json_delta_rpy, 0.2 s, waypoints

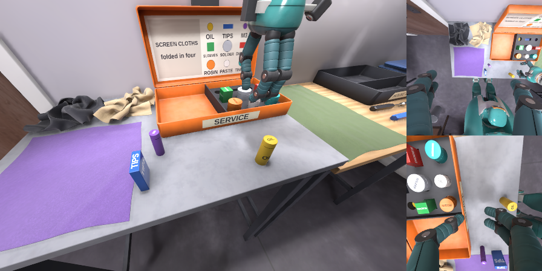R 416 -184 117, 2 0 -100, -100 2 -2, 35, tips 0 -27 146, 12 26 147, -12 25 146. L 484 147 469, 0 0 -100, 0 -100 0, 126, tips 0 75 145, 12 -74 147, -12 -74 147. Base. Head -15 42. Camera 189 -22 227, 72 -19 -67, -26 -97 0

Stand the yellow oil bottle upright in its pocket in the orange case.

{"right": {"position": {"x": -44.2, "y": 1.5, "z": 1.0}, "rotation": {"roll": 0.1, "pitch": 0.5, "yaw": -0.5}, "thumb": {"thumb_x": 0.0, "thumb_y": -0.1, "thumb_z": 0.0}, "index": {"index_x": 0.0, "index_y": 0.2, "index_z": 0.0}, "middle": {"middle_x": 0.0, "middle_y": 0.1, "middle_z": 0.0}}, "left": {"position": {"x": -0.1, "y": 0.0, "z": 0.5}, "rotation": {"roll": 0.0, "pitch": -0.1, "yaw": 0.0}}}
